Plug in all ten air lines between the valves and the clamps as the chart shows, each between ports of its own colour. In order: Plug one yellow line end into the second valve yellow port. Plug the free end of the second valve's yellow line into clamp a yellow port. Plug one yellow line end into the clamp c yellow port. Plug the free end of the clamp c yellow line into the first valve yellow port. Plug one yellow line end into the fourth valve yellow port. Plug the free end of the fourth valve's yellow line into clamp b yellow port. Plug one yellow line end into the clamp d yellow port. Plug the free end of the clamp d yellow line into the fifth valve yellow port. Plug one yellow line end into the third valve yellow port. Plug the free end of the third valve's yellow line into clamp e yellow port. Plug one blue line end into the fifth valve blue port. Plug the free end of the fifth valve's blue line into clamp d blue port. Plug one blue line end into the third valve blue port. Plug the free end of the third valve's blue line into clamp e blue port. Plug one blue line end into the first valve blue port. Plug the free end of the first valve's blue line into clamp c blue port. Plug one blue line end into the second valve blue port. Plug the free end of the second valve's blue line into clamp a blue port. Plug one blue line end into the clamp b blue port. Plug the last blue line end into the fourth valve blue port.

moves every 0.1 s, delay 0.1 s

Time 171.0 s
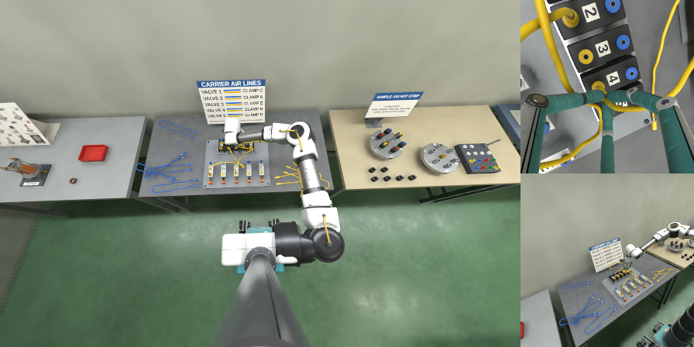C568 R470756408508597525572477566002t500489699i506503700m495504699e538649350 E498569

Rt500513495i482490491m517490492
Rt500515494i480489490m519488490
R499504498t500517494i478487489m521487490
Rt500517494i477486489m522486489
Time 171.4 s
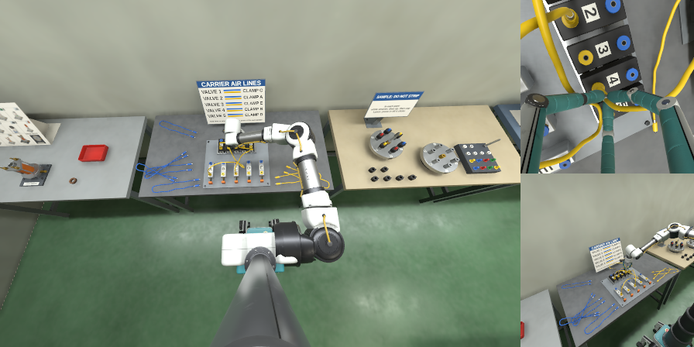C568 R470757408508596525572477565002t500490698i506503699m496504699e538649350 E498569

hold
hold
R500505498
R500506498
R501507497
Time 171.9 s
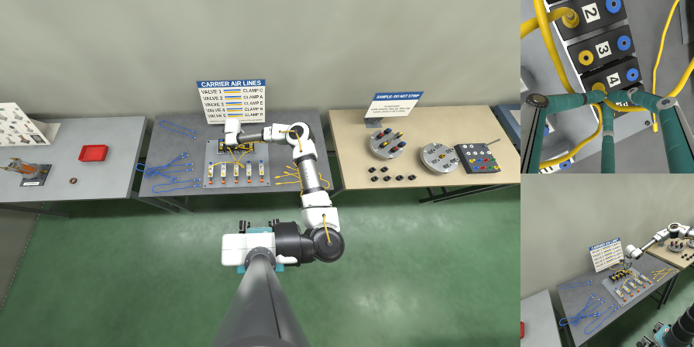C568 R470757409508596525572477565002t500490699i506503699m496504699e537649350 E498569

R501508497
hold
hold
hold
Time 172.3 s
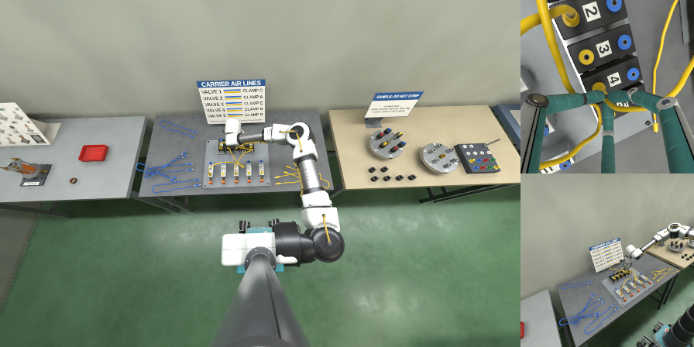C568 R470757409508596525572477565002t500490698i505503699m496504699e538650351 E498569

hold
R500508498
R500509498
R500511498
R500511498
hold
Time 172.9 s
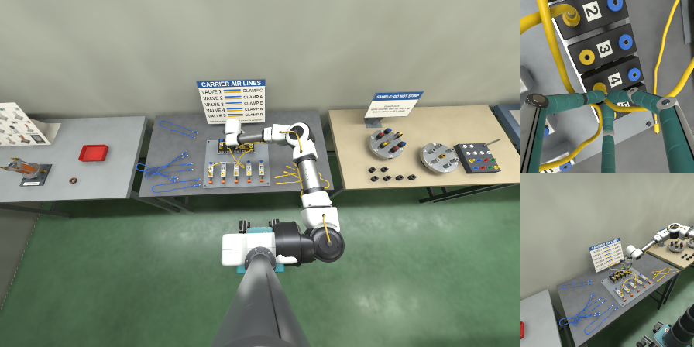C568 R470759409508596525572477565002t500490698i506503699m496504699e538651351 E498569

hold
hold
R501509498
R501510498
R501512498
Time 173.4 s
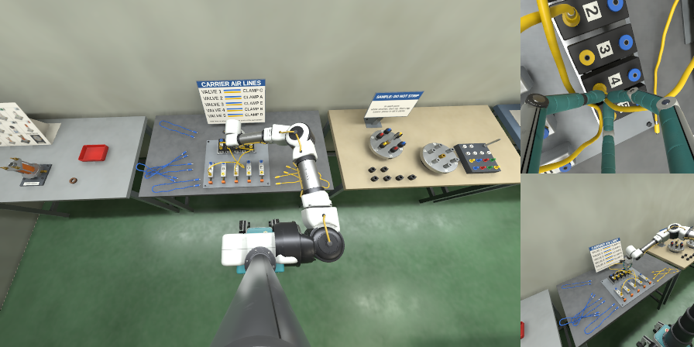C568 R470759409508596525572477565002t500490698i506503699m496504699e538651351 E498569

hold
R501512499
hold
hold
